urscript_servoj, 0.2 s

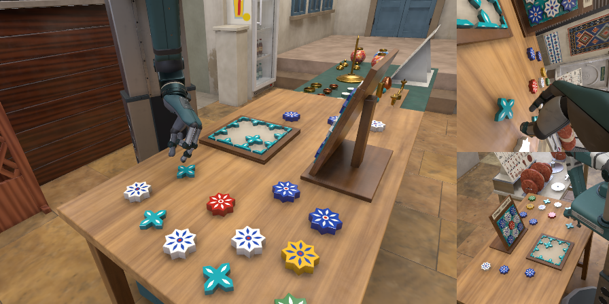R joints 14 88 123 -79 -45, 385 -96 65, 19 -49 -85, 94 34 2, 15, tips 15 26 125, 15 68 126, 7 44 74. Torso joints 935. Base. Camera 954 -259 392, -77 41 -49, 48 87 -4
servoj([0.2494, 1.5407, 2.1444, -1.3801, -0.7819])
rq_move(215)
set_thumb([0.015, 0.026, 0.125])
set_index([0.015, 0.068, 0.126])
set_middle([0.007, 0.044, 0.074])
set_torso([0.935])
set_base([0.000, 0.000, 0.0000])

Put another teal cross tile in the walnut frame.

servoj([0.2499, 1.5743, 2.1067, -1.3755, -0.7821])
rq_move(214)
set_thumb([0.015, 0.025, 0.125])
set_base([0.000, 0.000, 0.0002])
